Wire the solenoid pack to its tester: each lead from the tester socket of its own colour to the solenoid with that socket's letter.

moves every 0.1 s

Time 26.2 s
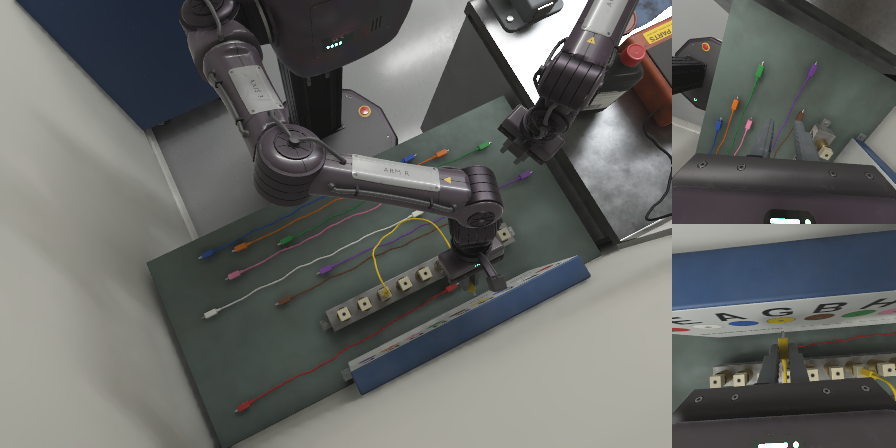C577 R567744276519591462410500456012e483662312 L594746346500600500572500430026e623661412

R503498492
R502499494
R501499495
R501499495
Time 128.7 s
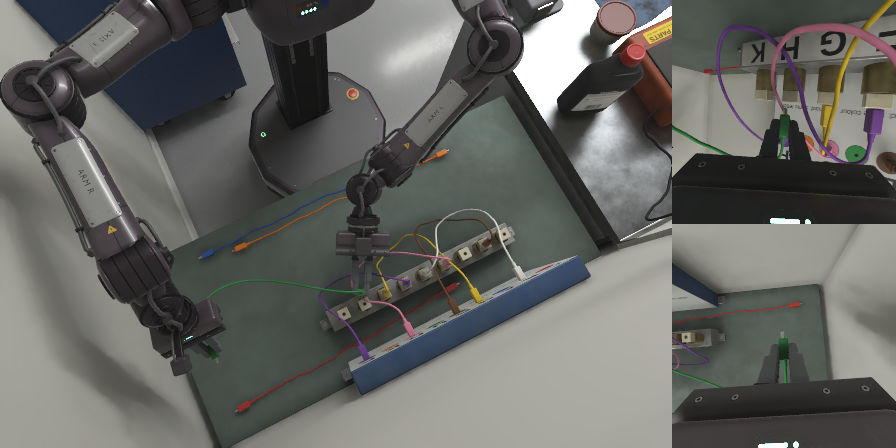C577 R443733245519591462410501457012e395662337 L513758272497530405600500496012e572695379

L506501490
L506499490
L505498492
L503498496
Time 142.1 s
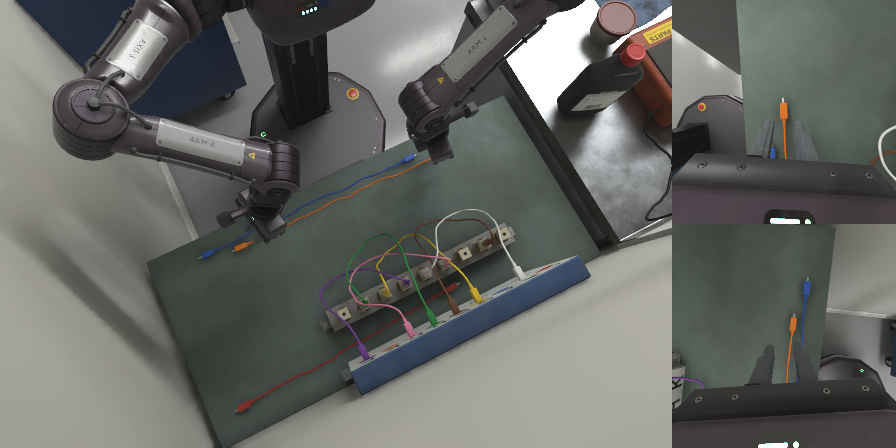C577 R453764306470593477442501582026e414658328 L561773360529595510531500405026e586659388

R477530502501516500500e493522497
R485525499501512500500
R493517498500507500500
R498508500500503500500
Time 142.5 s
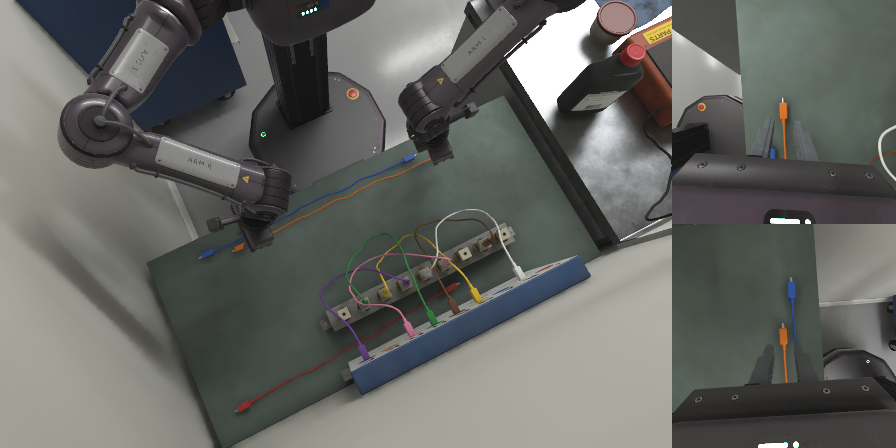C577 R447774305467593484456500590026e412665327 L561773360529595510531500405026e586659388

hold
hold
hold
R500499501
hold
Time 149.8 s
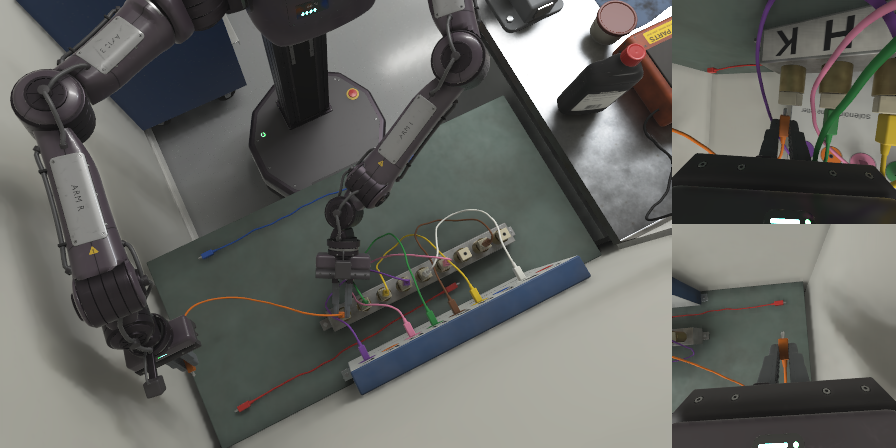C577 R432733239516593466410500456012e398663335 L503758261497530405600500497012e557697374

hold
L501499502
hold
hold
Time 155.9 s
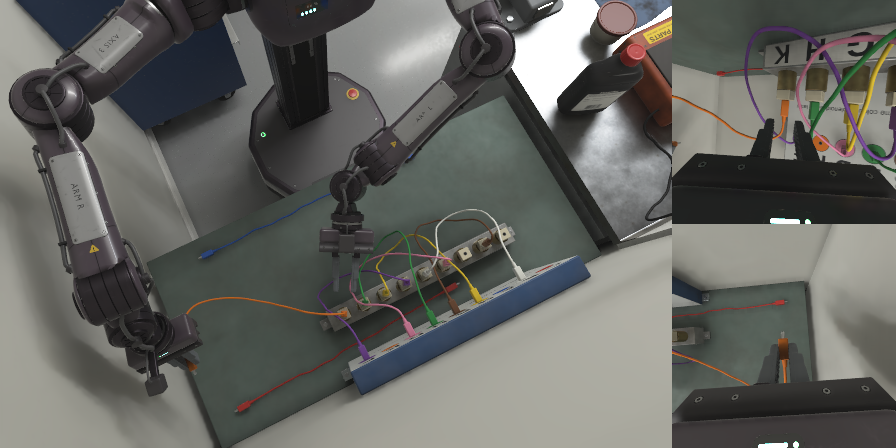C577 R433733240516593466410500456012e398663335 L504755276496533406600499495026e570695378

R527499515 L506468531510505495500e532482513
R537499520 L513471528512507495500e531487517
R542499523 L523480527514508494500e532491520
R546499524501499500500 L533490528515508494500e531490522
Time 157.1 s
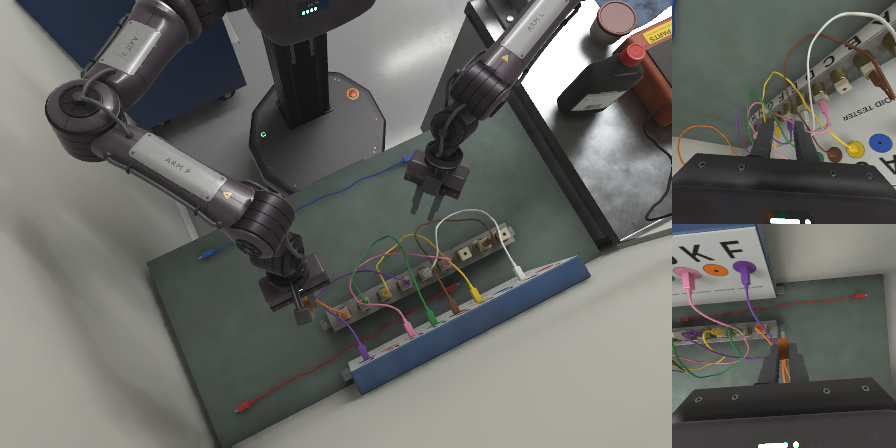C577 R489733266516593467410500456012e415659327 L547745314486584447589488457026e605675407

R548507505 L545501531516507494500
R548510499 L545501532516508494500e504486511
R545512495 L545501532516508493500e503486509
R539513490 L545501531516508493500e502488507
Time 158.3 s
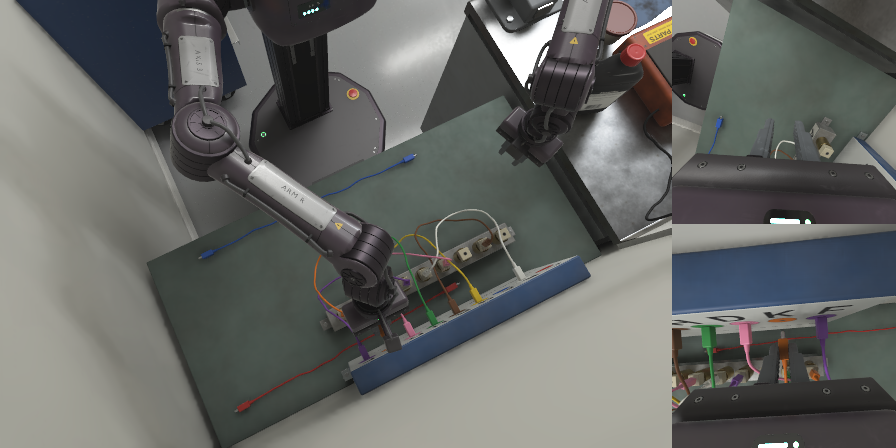C577 R522744255517593467410500456012e452665323 L593745345500600500572501430026e606656415

hold
hold
hold
R498499501 L499500500
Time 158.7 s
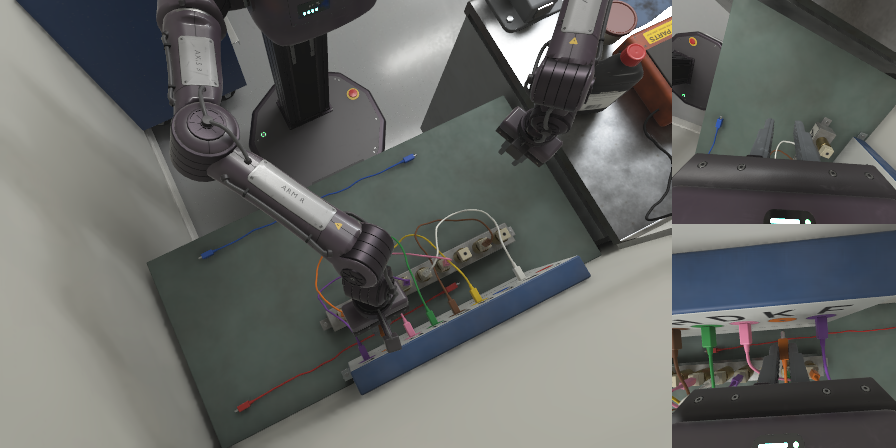C577 R522744255517593467410500456012e451665323 L593745345500600500572500431026e606656415

R497499501 L498501499
hold
hold
hold
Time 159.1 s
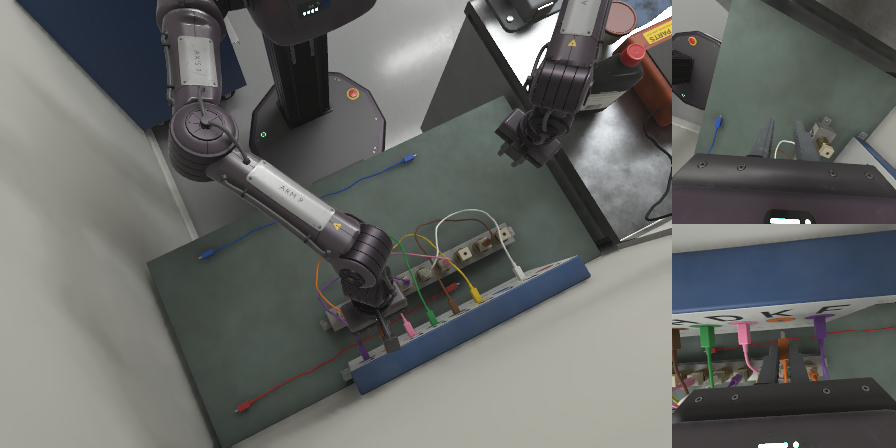C577 R521744255517593467410500456012e451665323 L592746344500600500572500431026e606656415

hold
hold
R501498497
R504497493
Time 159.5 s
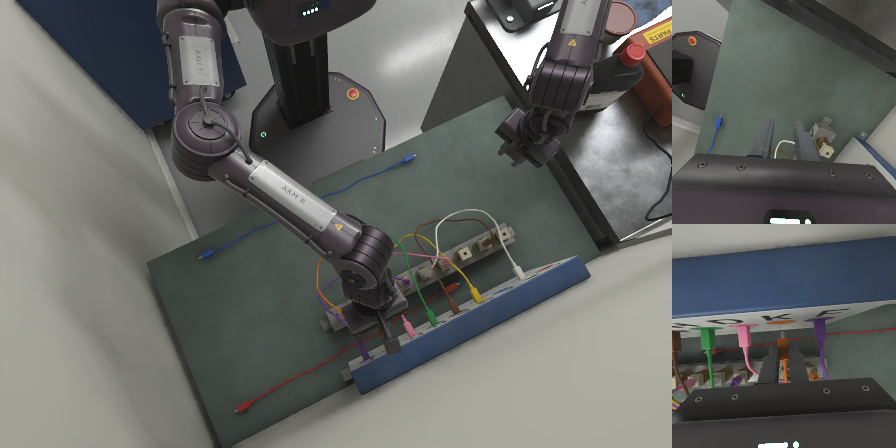C577 R522744254517593467410500456012e452665323 L592746344500600500572500431026e606656415

R504498493
R503499494
R502499495
R501499496
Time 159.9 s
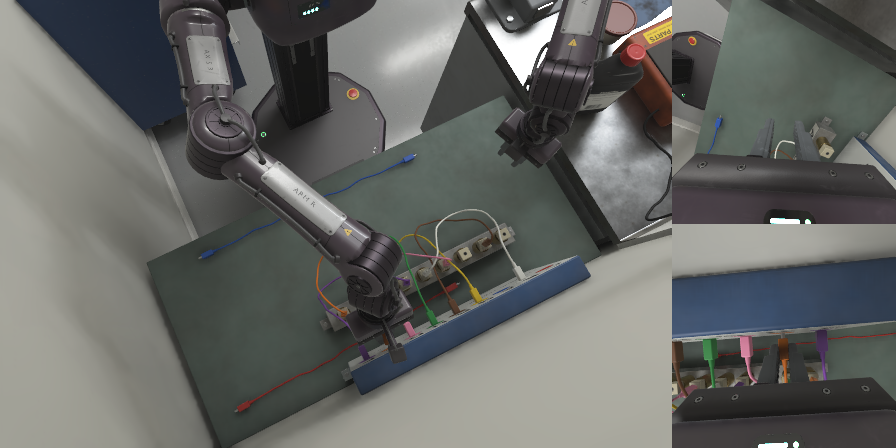C577 R524744251516593467410500456012e457666324 L592746344500600500572500431026e606656415

R501499497
hold
hold
R502500493
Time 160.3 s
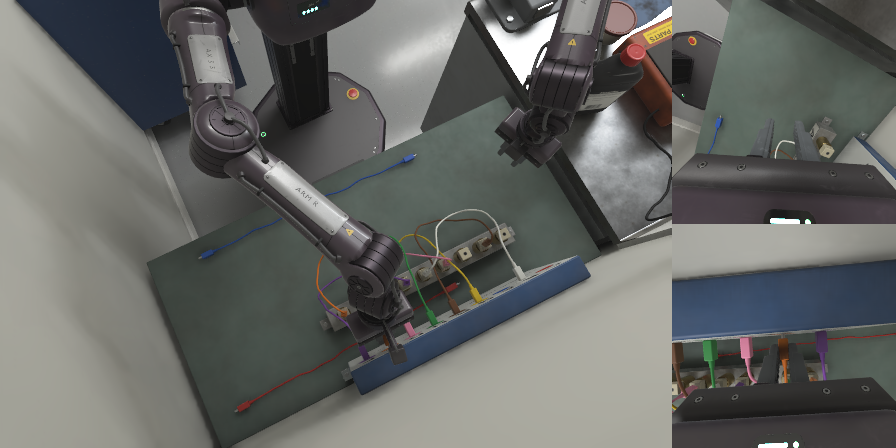C577 R524744251516593468410500456012e458667324 L592746344500600500572500431026e606656415

R504500488
R505500487
R505500488
hold
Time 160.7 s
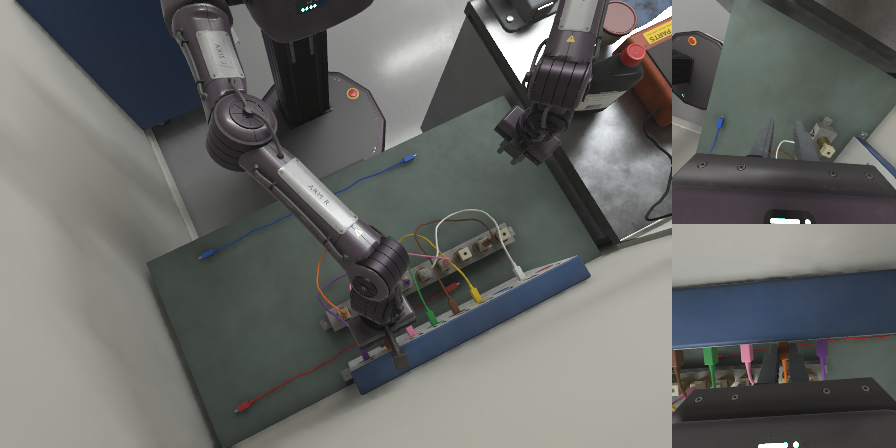C577 R524744250516594469410500456012e465669326 L592745345500600500572500430026e606656414

hold
R502501492
R500500495
R499500498
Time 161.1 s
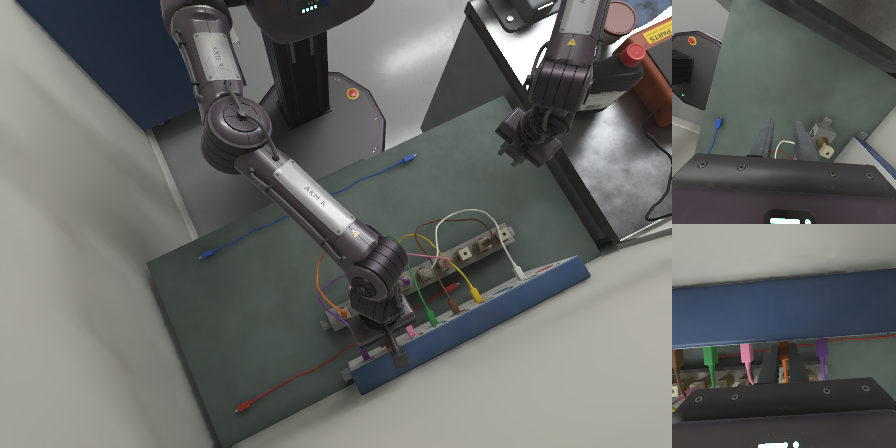C577 R524744250516593468410500456012e463668325 L592746344500600500572500431026e605657414

R499500499
R499500500
R499500501
hold
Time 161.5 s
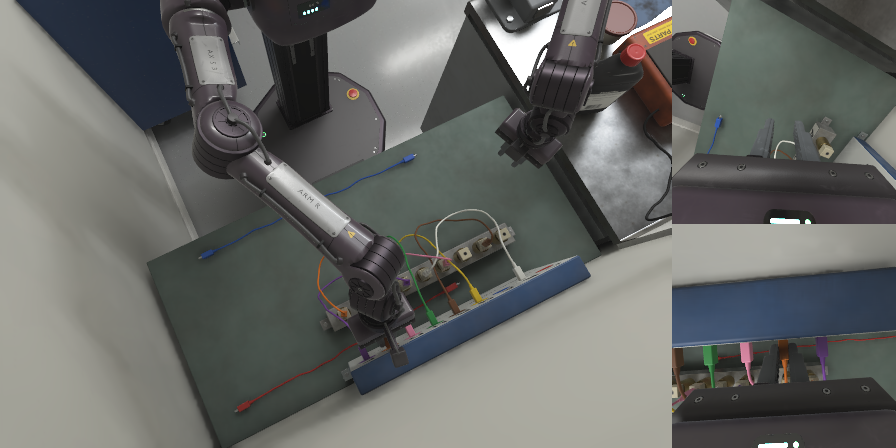C577 R524744250516593467410500456012e459667324 L592746344500600500572500431026e606656414

hold
R499500501500500500514
hold
hold
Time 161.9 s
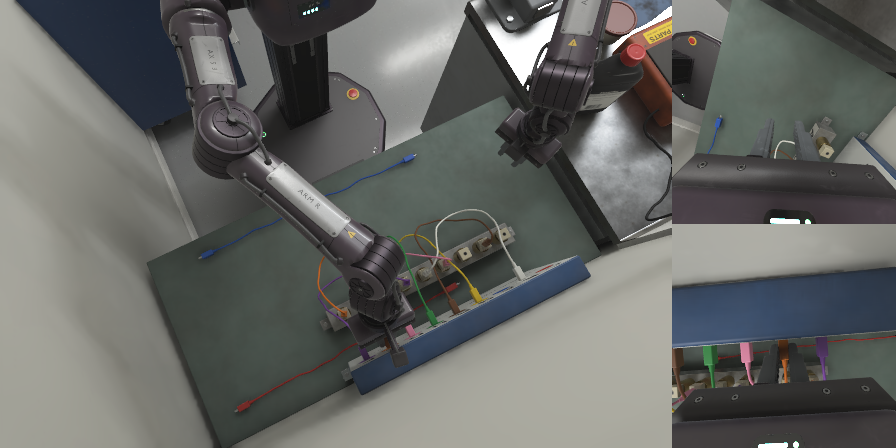C577 R524744249516593467410500456017e459667324 L592746344500600500572500431026e606656415

hold
hold
hold
R497498502 L498499501
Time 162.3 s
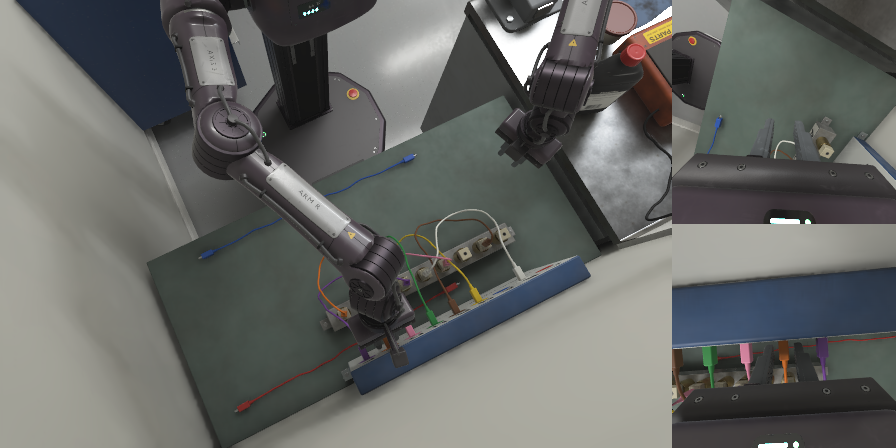C577 R524744249516593467410500456026e459667324 L592746344500600500572500431026e606656415

R497495503 L494500502500501499500
R496490505 L489502503501502498500
R493482510500501500500 L481505503502503498500
R488476515500503500500 L474507504502503497500e488492482
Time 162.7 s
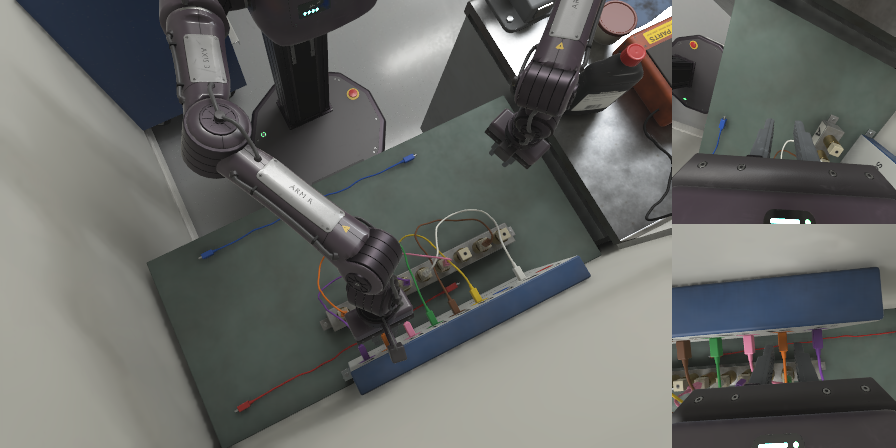C577 R523740251516593467410500456026e456664324 L588747345502600502570500429026e605656413

R480477519499507500500 L470508506503504496500e485490479
R471485523499511500500 L469507506503504495500
R464495526500515500500 L468508506503504495500
R460502527500517500500e468496500 L468508505503504495500
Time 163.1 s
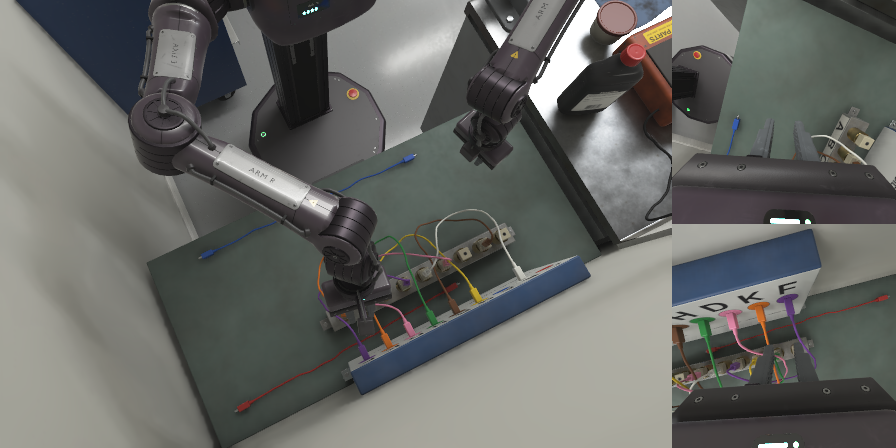C577 R509733262510592463403500475026e440659323 L573751347510599506565498424026e599654405

R459505528500518500500 L469509505504505496500e477494474
R459505529500519501500e473496503 L470509505504505496500e474492474
R459504528500519501500e477491506 L469508506503504496500e476498475
R459506528500518501500e480487508 L469508506503504496500e476502476
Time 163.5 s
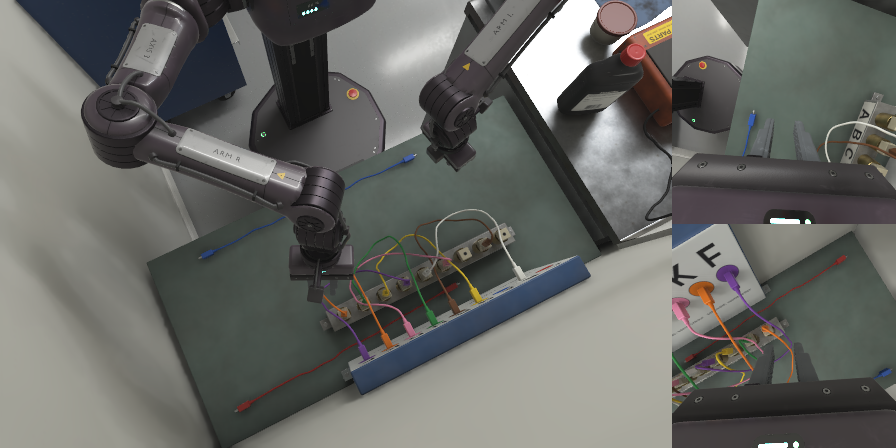C577 R491736274498592461400499503026e426656325 L559755349517598511560498420026e589651394

R459509527500518501500e481491507 L470508506503504496500e470498476
R460511525500519500500e483493507 L470508505503504495500e467497476
R459515522499519500500e484498505 L470508505503504495500e468503477
R459519520499519501500 L470509506503505496500e470506480
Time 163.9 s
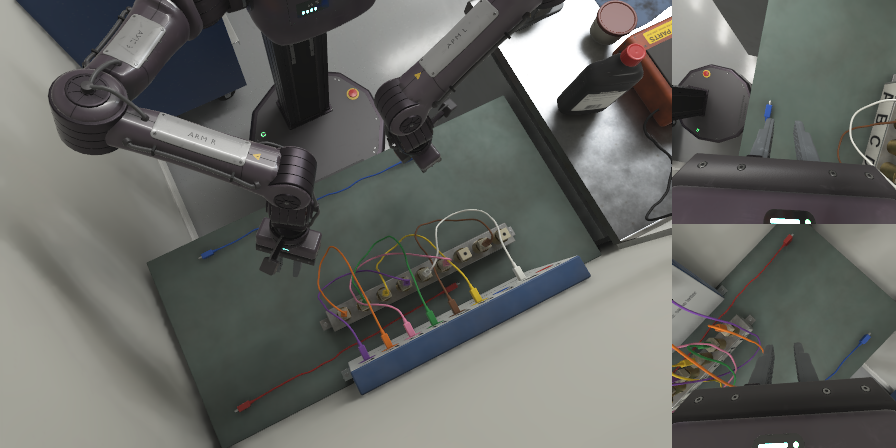C577 R473742284487592462405500531026e417653328 L546759351525596514554498416026e576651384

R459520519500519501500 L472510506503505496500e464502482
R460520520500518501500 L476511506503504496500e463502484
R460520520500518500500 L485515506503504496500e471508486
R460520520499519500500 L495520507504504496500
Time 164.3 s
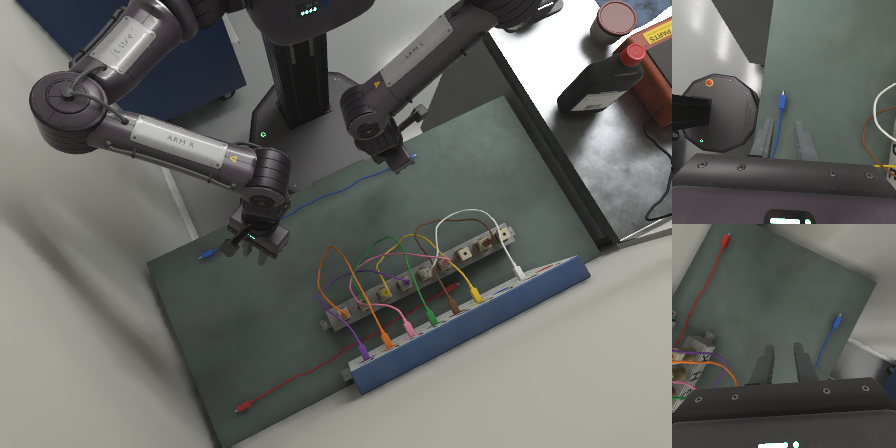C577 R455751293477592467417500556026e407658331 L537766353533593517548499412026e561653377

R460520520499519501500 L503522506503504496500
R461520520500518501500 L508521506502504497500
R462521518500518501500 L507515505501503498500
R464523515499519501500 L504507503
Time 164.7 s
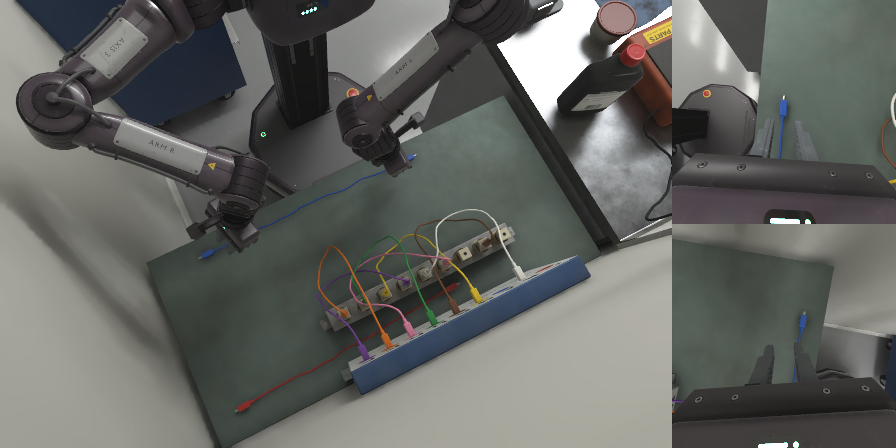C577 R438761300468591474436499577026e398664334 L539774355538591518544500410026e557659374

R470527509499518500500 L502502502
R476530503499516500500 L502500501500500500500
R485525499500512501500
R492517499500508500500
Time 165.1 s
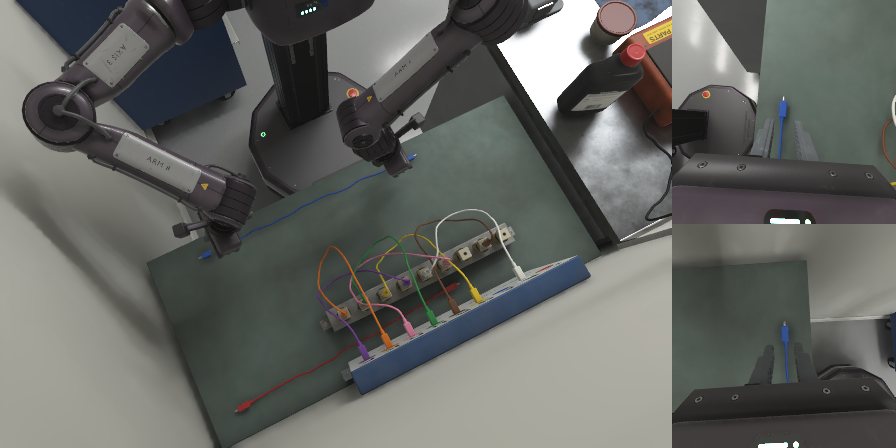C577 R429773301462591481455500589026e397670334 L540774355538591518544500410026e557659374

R498507500
R499501501
hold
hold
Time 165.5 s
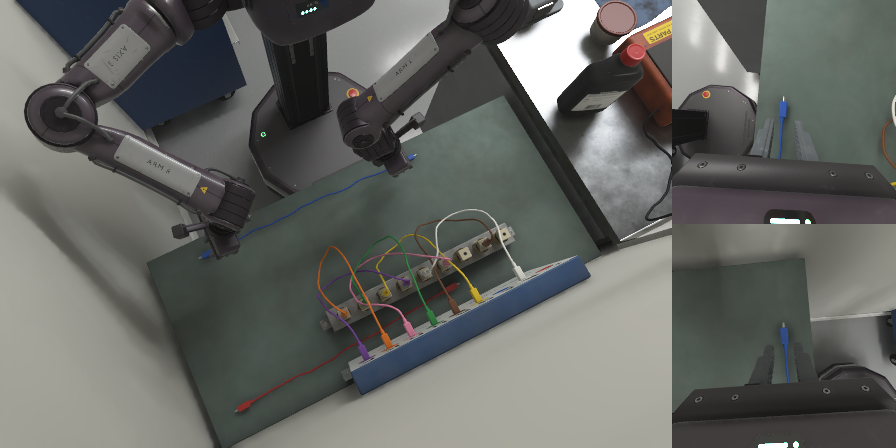C577 R428774301463591482456500590026e397671334 L540774355538591518544500410026e557659374

L500500501
hold
R502498501 L501500502
R503498501 L502500502
hold
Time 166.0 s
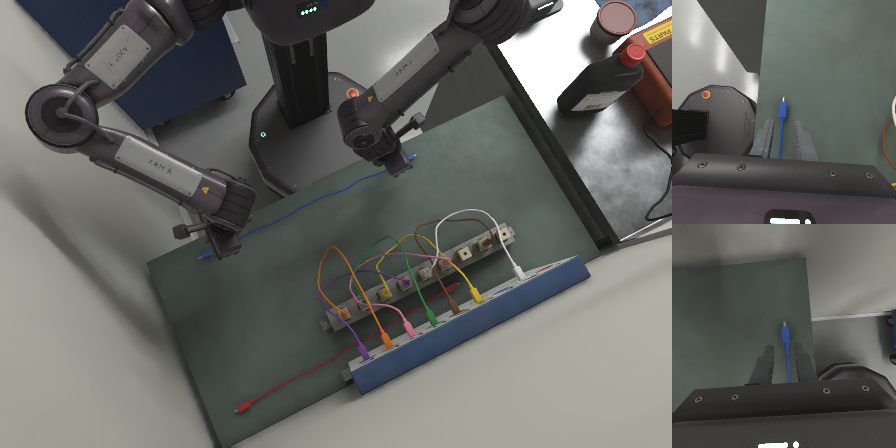C577 R429774301463591481456500590026e397670334 L540774355538591518544500410026e558660374

hold
hold
R497505501 L502505503
R495512500 L505512504
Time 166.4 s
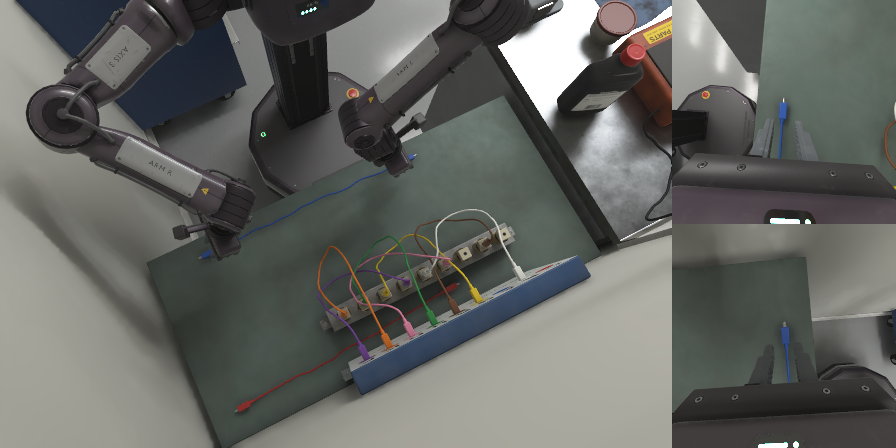C577 R428776301463591482456500590026e397671334 L541776356538591518544500410026e558660374

R492518499 L507519506
R491521497 L509522506
R492520498e498515500 L509520506
R494515498e497515501 L507516505e507519499
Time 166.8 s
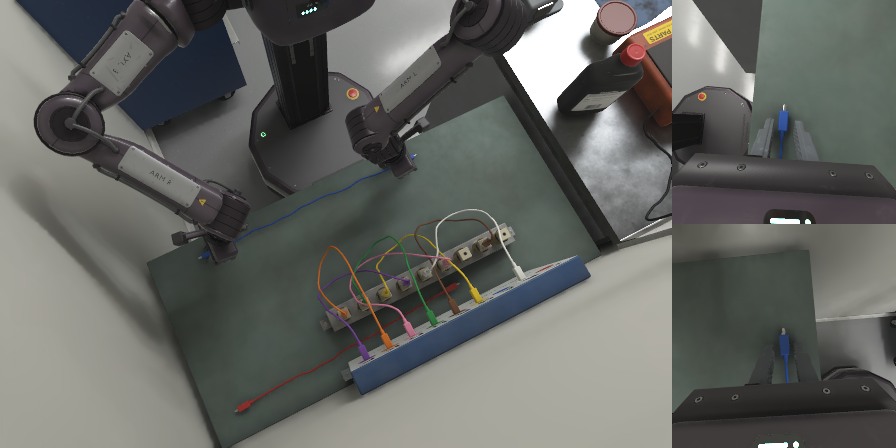C577 R424785299462591482456500590026e397675334 L544785358538591519544500410026e559666373

R495509499e498510501 L504511504500500500500e508515500
R498505500e500505499 L503506503
Re500504499
hold
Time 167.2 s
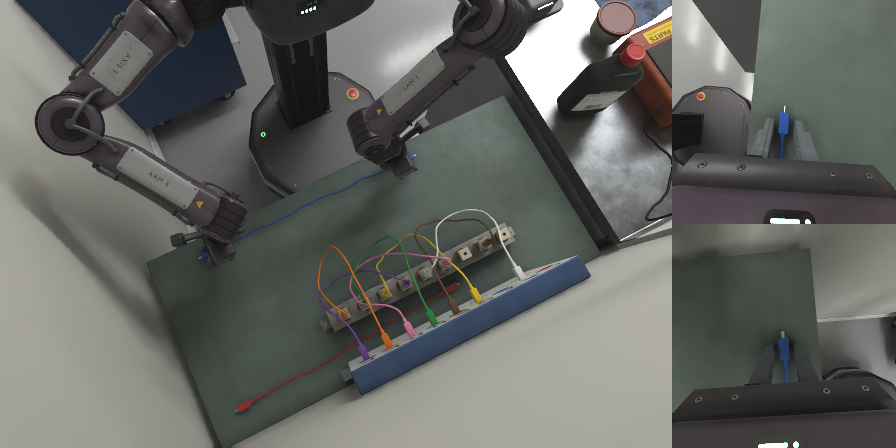C577 R423786299463591481456500590026e396678334 L544786358537591518544500410026e561670373

hold
hold
R499502501500500500474 L503503502500500500474
hold
hold
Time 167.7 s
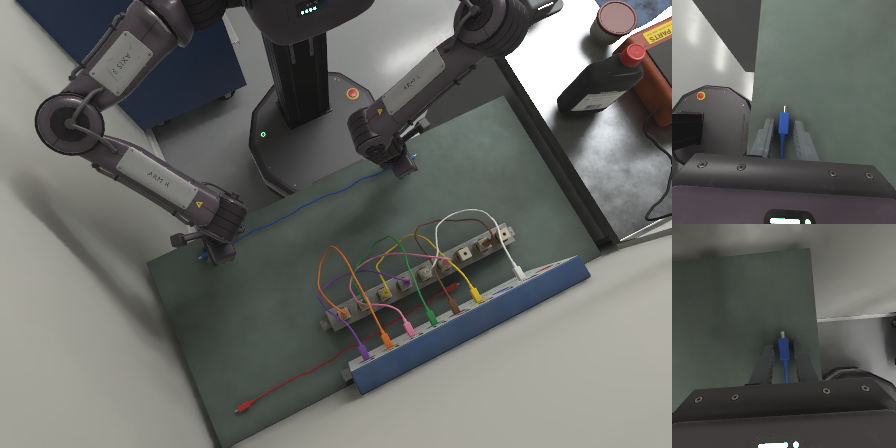C577 R423786299463591482456500590026e396678334 L544786358537591518544500410026e562669373

hold
hold
hold
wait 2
R500499501 L502500502
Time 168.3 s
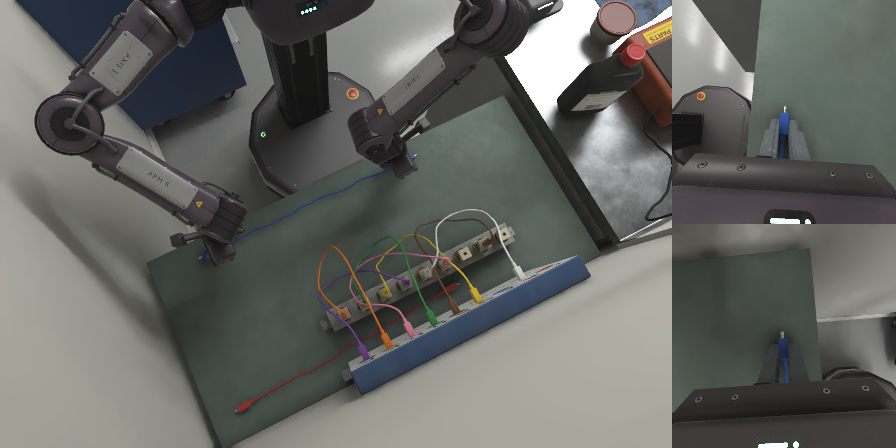C577 R423786299463591482456500590012e396678334 L544786358537591518544500410012e562669373

R501493501 L500494501
R505482503 L498483500
R510470505 L496470498500501499500
R518466507499502497500 L500465497500504500500
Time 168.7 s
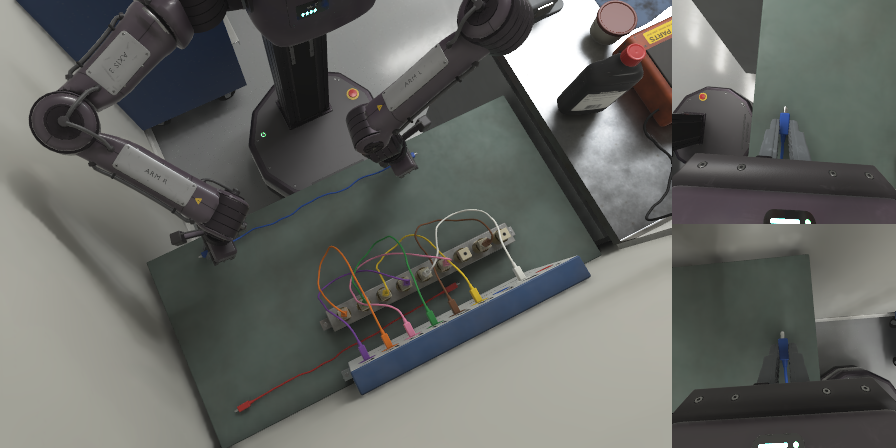C577 R426779299463591482456500590012e394676335 L544779357538591518543500410012e562665374

R529467507499504493500 L508466496500507500500
R539470506499506489500 L517468495500510500500
R547474505499507486500 L524471492500514500500e510471513
R551476505499508485500e510487494 L528472492500516500500
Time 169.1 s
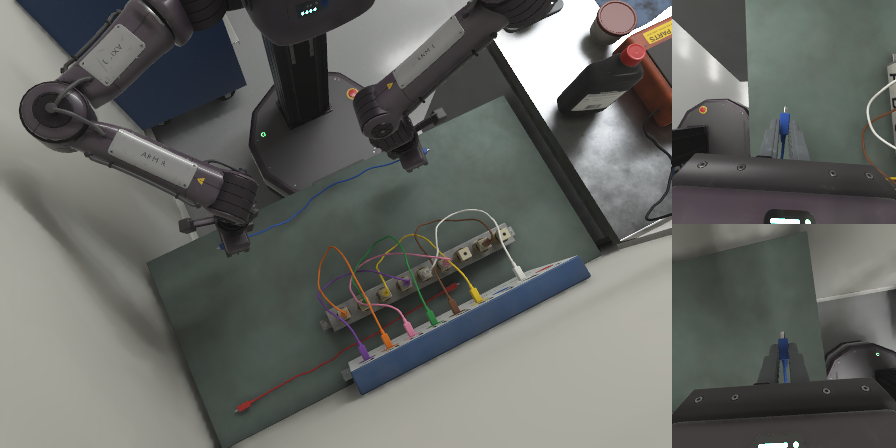C577 R442766301476595482464508593012e395673336 L550765354540591512529500404012e566653379

R552477506499508484500e512484494 L529472493500516500500
R552477506499508484500e510488495 L529472493500516500500
R553476506499508484500e508494495 L528472493500516500500
R552475505499508484500e509493495 L528473492500515500500
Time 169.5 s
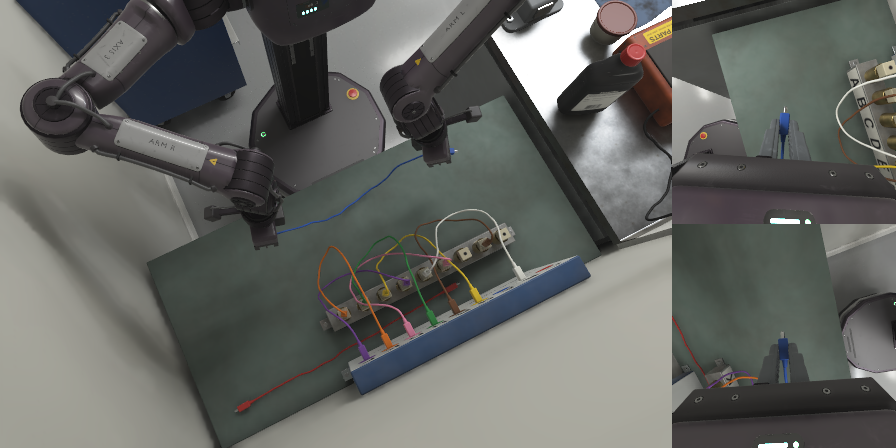C577 R465756303497598482479517596012e399667333 L563753350542591502504500400012e573641388

R552476506499508484500 L528473492500515499500
R553478506499508483500 L528475493500515499500
R554483508499508483500 L528479493500515500500
R554488509498508484500 L528485493500514500500e523500521
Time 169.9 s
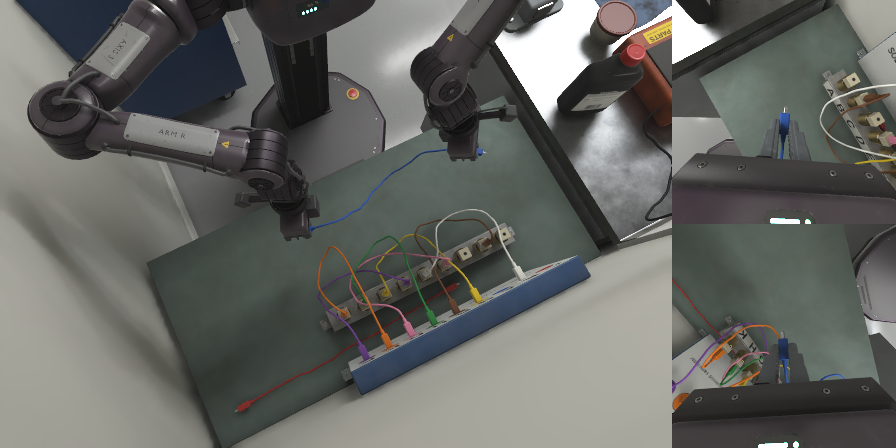C577 R488747305519596480496521598012e404666331 L575743346541591493481501402012e580633399

R555493511498508484500 L527491493499512500500e526508518
R556496512499508484500 L528494493499511500500e526512517
R556497513499508484500 L527494493500511500500e523511516
R556497513498508484500 L527495493500511500500e523514516
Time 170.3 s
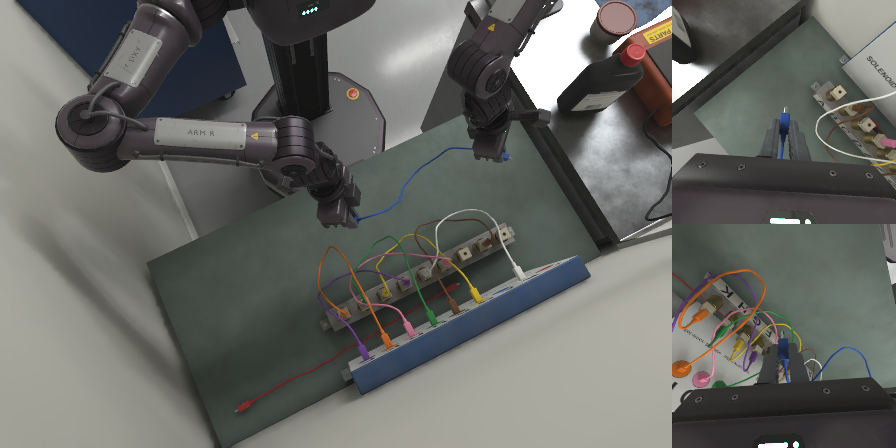C577 R509745309536590475512523597012e414667326 L586740343540591486466500406012e591637408

R555497512498508484500 L527495493500512500500e521514517
R554497512498508484500 L526495494500512500500e520516517
R554497512499508484500 L526494493500511500500e521519517
R554497512499508484500 L526494493500511500500e518518516
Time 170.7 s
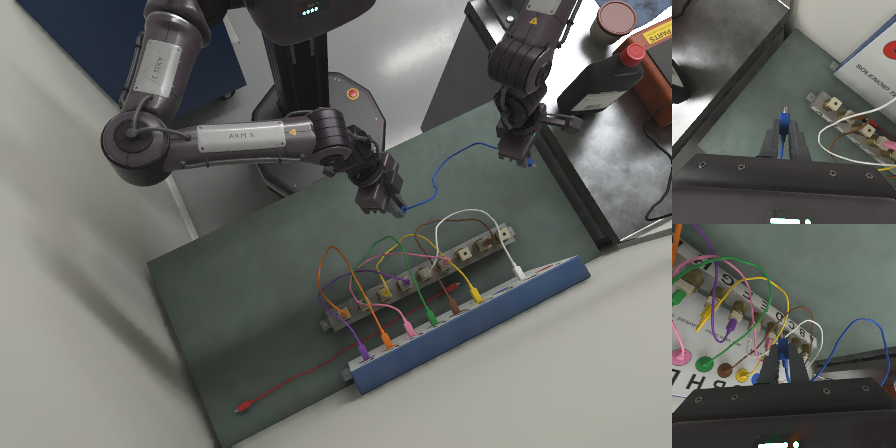C577 R537744315554577466531519593012e428672322 L599737339536591479448500414012e601644416

R553497511498508484500 L526495493500511499500e515517515
R553496511498508484500 L526494493499511499500e513515514
R552496511498508484500 L526494494500511500500e510512512
R549499508498507485500 L527494492500512500500e509513510
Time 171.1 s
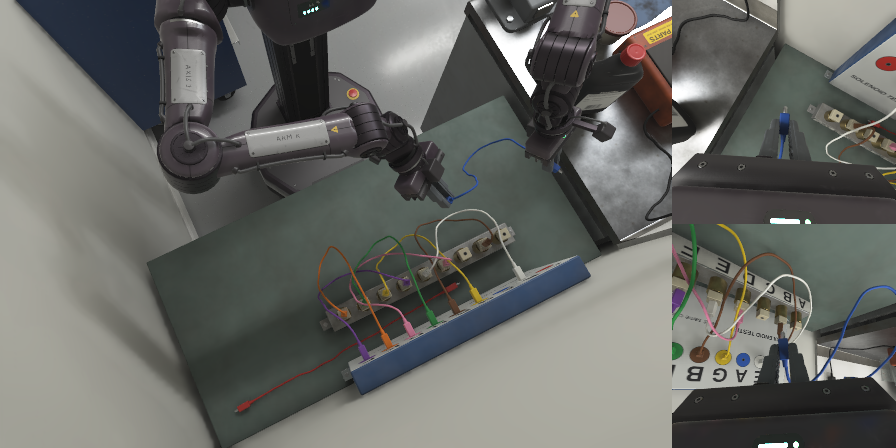C577 R561743320566562458546511588012e446678321 L611735336532591473435500424012e607650423

R542503503498507486500 L530496489500514500500e508515507
R534507496498506488500 L534497486500516500500e507517504
R526512490498505490500 L537498483500517500500
R522514485498504491500 L535499483499517500500
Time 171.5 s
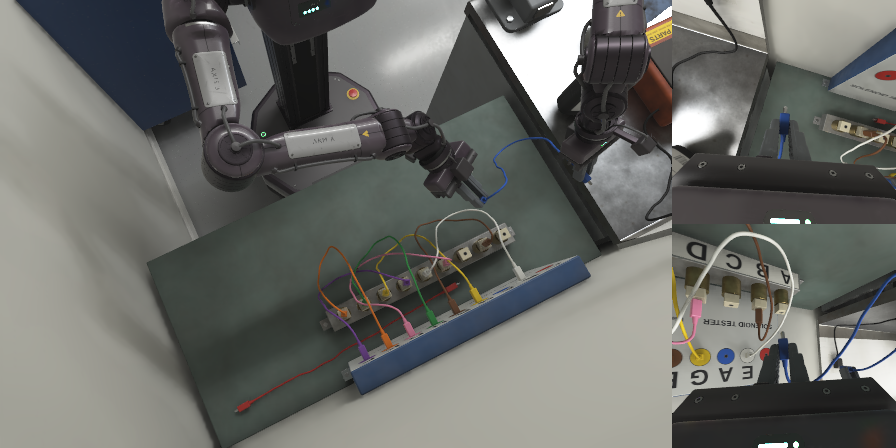C577 R578746319572548450556504583012e458685323 L627734329524591467419500442012e610656426

R521514482499503493500 L530498485499515499500
R523512480499502495500 L521498490500510499500
R525511479 L511498495500506499500
R523510481499501499500e525509512 L503499499
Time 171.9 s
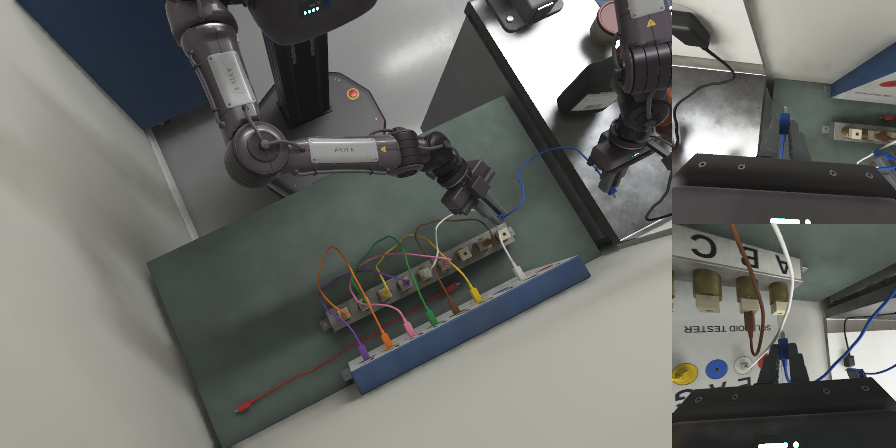C577 R589752310574542447559500581012e467690327 L637734324518591463410500456012e609658423

R517511486
R509510491
R502509496
R499505499
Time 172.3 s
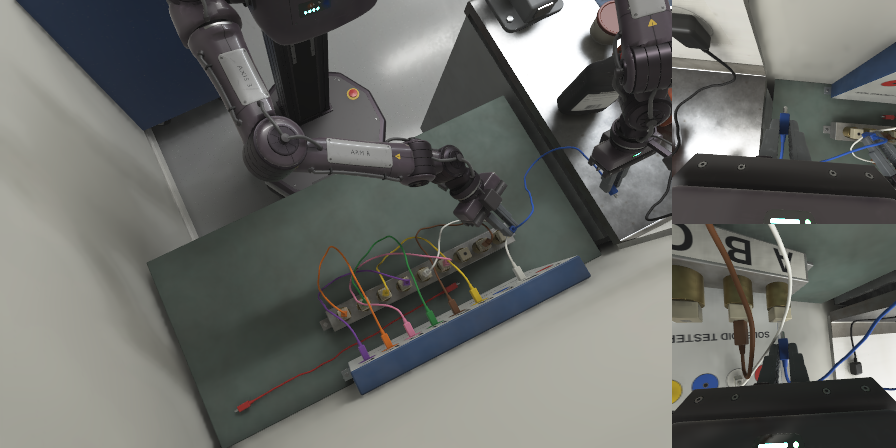C577 R595756306573542446559500581012e473693330 L637734324519591463410500456012e609658423

hold
hold
hold
hold
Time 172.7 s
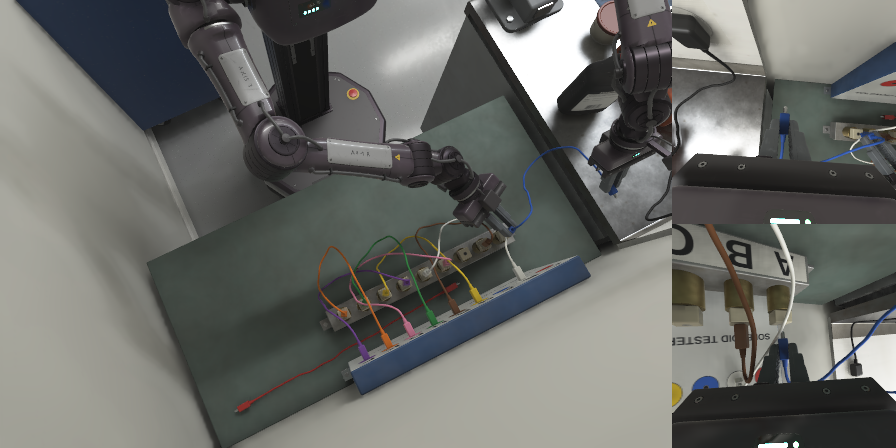C577 R595757306573542446559500581012e473693330 L637734324519591463410500456012e609658423

R498499500
R496499500 L497498501
R496499500
hold
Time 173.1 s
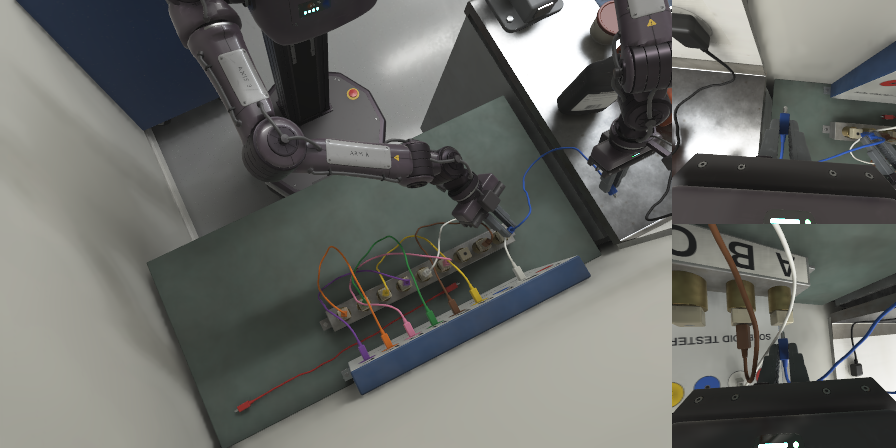C577 R594757306573542446559500581012e473693330 L637734324519591463410500456012e609658423

hold
hold
R499502500
R499504500
R499506501
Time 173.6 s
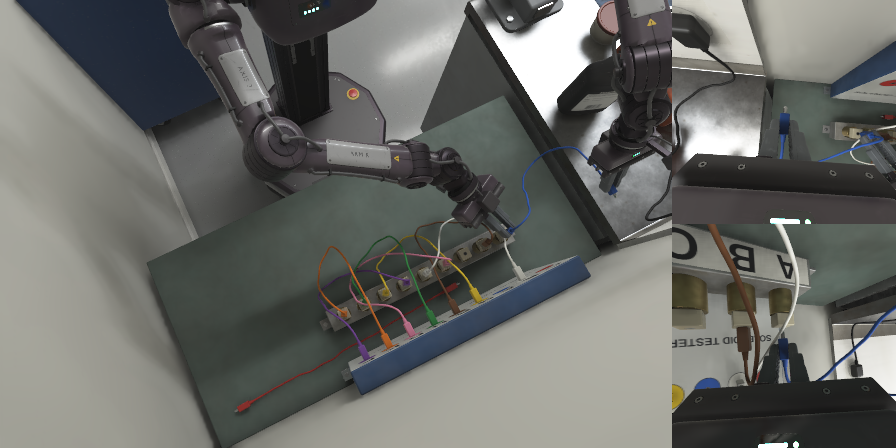C577 R594758306573542446559500581012e473694330 L637734324519591463410500456012e609658423

R499506501
R499506501
R498505501
R498505501
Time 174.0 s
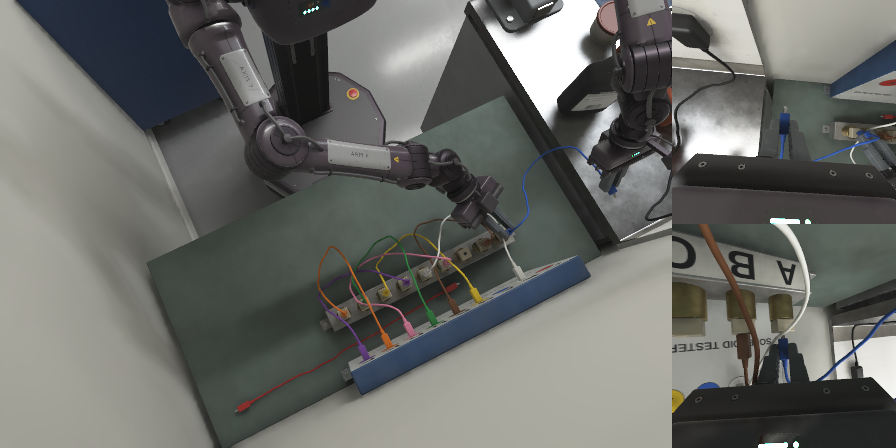C577 R594760306574541446559500581012e474695331 L637734324519591463410500456012e609658423

L499499500
hold
hold
R498509500
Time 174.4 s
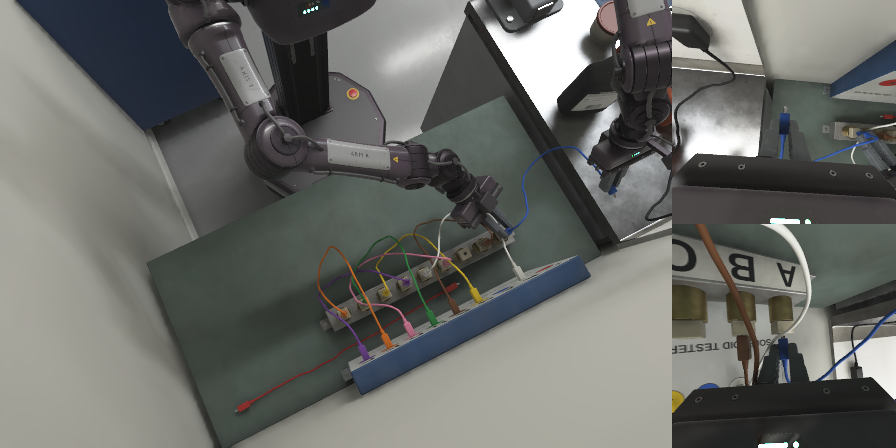C577 R594760306574541446559500581012e474695331 L637734324519591463410500456012e609658423

R498514500
R498517500
R498518500e506506505
R498515500
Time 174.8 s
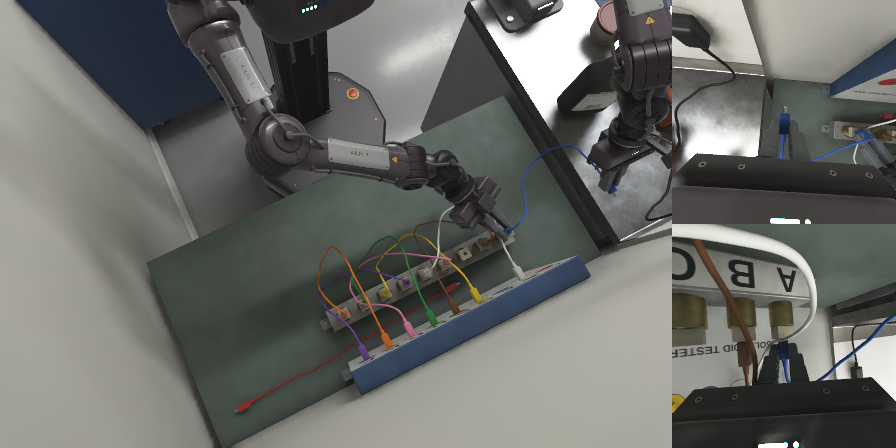C577 R594762306574539445559500580012e475697332 L636733325519591463410500456012e609658423

R498514500
R498510500
R498506500
R498503500
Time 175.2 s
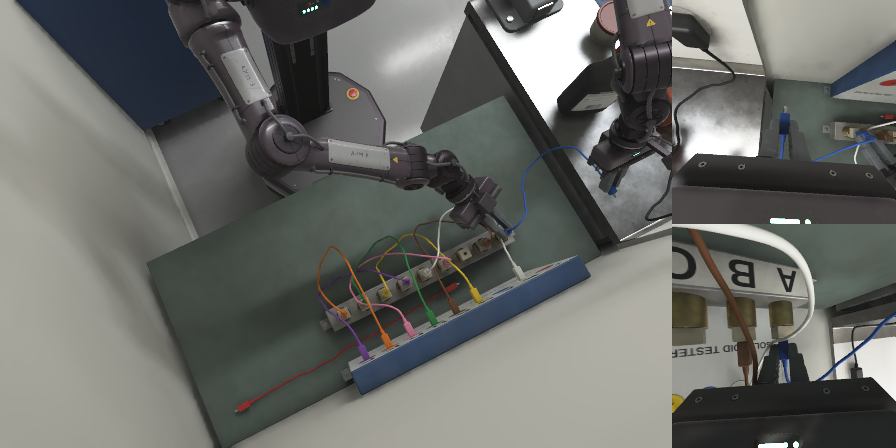C577 R594762306574540446559500581012e474696332 L637734324519591463410500456012e609658422

R498501500
R498500500
R498499500
hold
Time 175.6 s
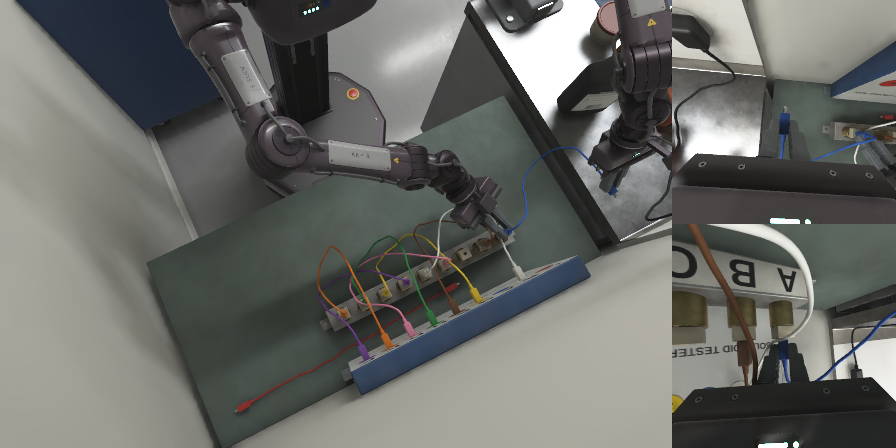C577 R594762306573541446559500581012e474696331 L637734324519591463410500456012e609658423

hold
hold
R498499500500500500514
hold
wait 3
